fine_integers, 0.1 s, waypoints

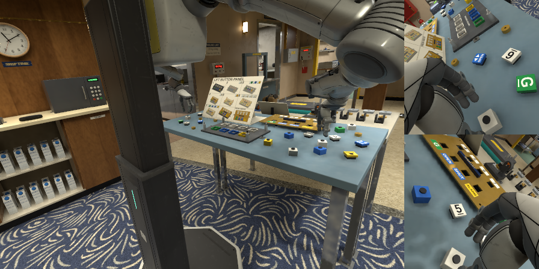R 474 -385 916, 0 0 -100, 89 45 0, 43, tips 14 21 134, 25 81 135, 7 80 135, -11 43 71. L 457 489 918, 0 0 -100, -12 99 0, 43, tips 14 -21 134, 26 -81 135, 6 -81 135, -11 -43 71. Base. Camera -352 -622 1196, 61 72 -33, 74 -66 -9
47445,-38453,91589,-16409,-26779,34,4343,1372,2086,13379,2545,8079,13531,729,8018,13512,-1105,4334,7135,45747,48915,91817,-1874,31357,-19,4335,1377,-2126,13398,2559,-8068,13550,639,-8094,13524,-1106,-4335,7135,0,0,0

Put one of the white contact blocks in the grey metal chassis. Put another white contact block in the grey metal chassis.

47341,-38400,90428,-16355,-26855,29,4375,1339,2080,13375,2562,8113,13541,734,8038,13517,-1062,4333,7047,45508,48688,90627,-1937,31348,-18,4374,1341,-2105,13398,2564,-8085,13552,637,-8112,13529,-1062,-4335,7046,16,-45,7
